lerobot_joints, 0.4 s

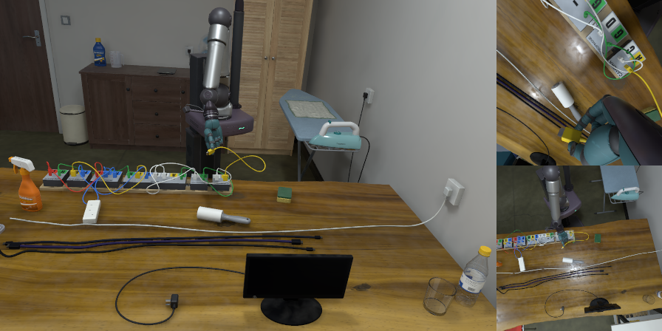R joints 34 6 -2 142 88 14 79, 390 -180 1023, 91 -26 -33, -29 17 -94, 6, tips 15 31 124, 16 61 125, 7 45 63, -10 43 56, -22 42 51. Torso joints 734. Base. Camera 1672 -795 1647, -77 47 -43, 50 87 7
{"j1.pos": 34.0, "j2.pos": 6.2, "j3.pos": -2.5, "j4.pos": 142.0, "j5.pos": 88.3, "j6.pos": 14.3, "j7.pos": 78.6, "grip.pos": 6, "thumb_x.pos": 15.3, "thumb_y.pos": 31.5, "thumb_z.pos": 123.9, "index_x.pos": 15.5, "index_y.pos": 60.7, "index_z.pos": 124.9, "middle_x.pos": 6.5, "middle_y.pos": 44.8, "middle_z.pos": 62.8, "ring_x.pos": -10.2, "ring_y.pos": 43.3, "ring_z.pos": 55.8, "little_x.pos": -21.9, "little_y.pos": 41.5, "little_z.pos": 50.8, "t1.pos": 734.0, "forward.pos": 0.0, "left.pos": 0.0, "turn_left.pos": 0.0}

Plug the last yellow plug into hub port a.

{"j1.pos": 56.6, "j2.pos": 15.6, "j3.pos": -14.3, "j4.pos": 133.4, "j5.pos": 70.8, "j6.pos": 46.9, "j7.pos": 96.1, "grip.pos": 0, "thumb_x.pos": 20.5, "thumb_y.pos": 64.7, "thumb_z.pos": 108.7, "index_x.pos": 22.6, "index_y.pos": 27.7, "index_z.pos": 108.1, "middle_x.pos": 6.5, "middle_y.pos": 44.6, "middle_z.pos": 62.6, "ring_x.pos": -10.4, "ring_y.pos": 43.6, "ring_z.pos": 55.6, "little_x.pos": -21.4, "little_y.pos": 41.3, "little_z.pos": 51.1, "t1.pos": 734.9, "forward.pos": 0.0, "left.pos": 0.0, "turn_left.pos": 0.0}
